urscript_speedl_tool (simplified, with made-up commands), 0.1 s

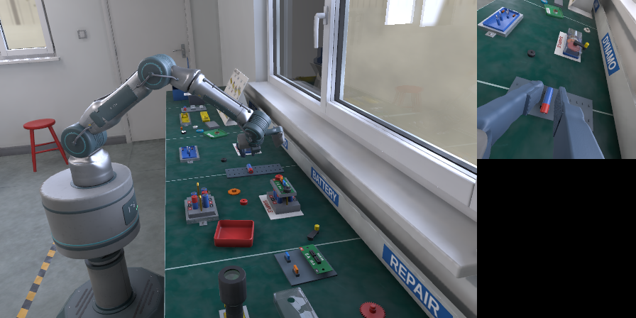R 26 532 1323, -8 68 73, 99 -5 15, 24. Base. Camera 629, -2 39 92, 100 5 0

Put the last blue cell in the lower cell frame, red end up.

speedl(in_tool([-0.071, 0.004, 0.065, 0.01, 0.04, 0.04]), a=5)
rq_move(187)
set_base([0.000, 0.000, 0.00])
